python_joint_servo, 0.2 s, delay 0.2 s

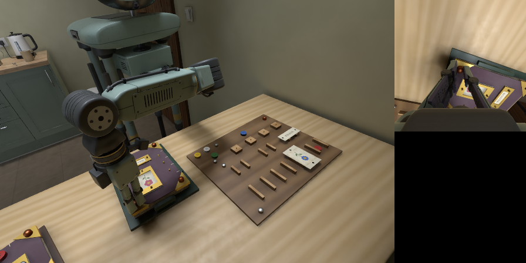R joints -7 113 83 84 -112 -98 -2, 651 -338 925, 0 0 -100, -98 -21 0, 13. Torso joints 544. Base. Camera 1003 -375 1324, -66 48 -58, 64 76 -10
arm.servo_j([-0.122, 1.970, 1.457, 1.468, -1.961, -1.716, -0.040])
arm.gripper.move(0.013)
torso.move(0.544)
base.move(0.000, 0.000, 0.000)

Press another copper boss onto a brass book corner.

arm.servo_j([-0.125, 1.963, 1.460, 1.477, -1.956, -1.710, -0.044])
arm.gripper.move(0.000)
